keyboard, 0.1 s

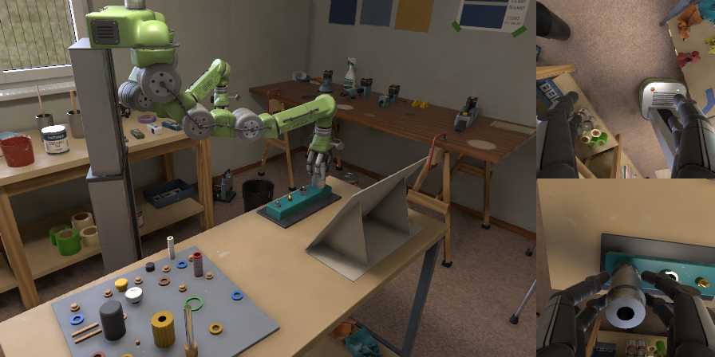R 214 631 1369, 0 100 0, -60 0 -80, 43, tips 19 -29 146, 18 30 146, -18 30 147, -18 -29 147. L -207 584 1779, 0 100 0, 25 0 -97, 126, tips 18 74 147, 18 -74 147, -18 -74 147, -18 74 147. Base. Camera 751, 1 44 90, 100 -2 0

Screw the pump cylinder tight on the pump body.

R> q11
